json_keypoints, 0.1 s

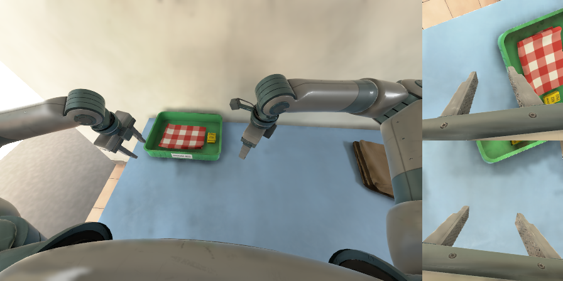R 458 -109 236, 17 0 -98, 86 -49 15, 92. L 431 337 201, 21 0 -98, 96 -20 21, 60. Base. Head 5 52. Camera 130 8 678, 61 5 -79, 9 -100 0
{"right": {"points": [437.5, -108.3, 353.8, 410.0, -81.3, 227.1, 506.4, -136.0, 244.2]}, "left": {"points": [405.7, 337.0, 318.3, 469.7, 329.2, 209.3, 392.7, 345.3, 192.7]}, "base": [0.0, 0.0, 0.000], "head": [0.089, 0.909]}

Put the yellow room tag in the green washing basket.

{"done": true}
